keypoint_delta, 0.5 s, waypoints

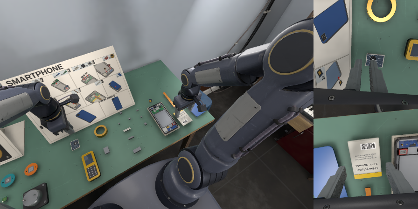R 127 583 373, -1 100 0, -87 0 -50, 66. L -355 550 265, 1 100 1, 50 0 -87, 12. Base. Camera 638, 0 82 58, 100 0 0

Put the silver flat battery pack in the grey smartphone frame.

R499533499500499503503500498 L500500500 B500500500
